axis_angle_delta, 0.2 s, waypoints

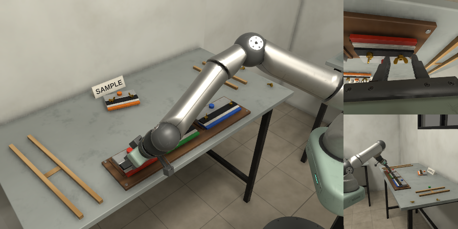R 727 161 60, 57 -28 -77, 43 90 0, 44. Camera 481 813 768, 13 -78 -61, -99 -17 0

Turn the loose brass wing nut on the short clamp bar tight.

position: -0.3 0.1 0.3; rotation: 0.42 0.91 0.00 14.0
